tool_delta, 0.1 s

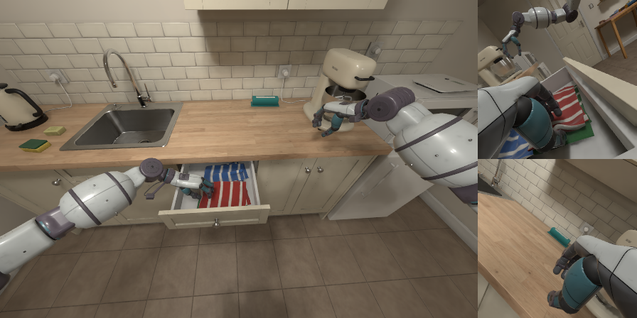R 363 403 595, -10 97 23, -33 -25 91, 37, tips 21 29 153, 30 87 154, 6 86 154. L -165 648 406, 33 94 3, -94 33 -7, 30, tips 21 -33 153, 30 -83 155, 6 -83 154. Base. Head -5 45. Camera 1448, 0 71 71, 100 0 0

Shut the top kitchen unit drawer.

R500500500500500500501t500500500i500500500m500500500 L500501493t500500500i500500500m500499500 B500500500
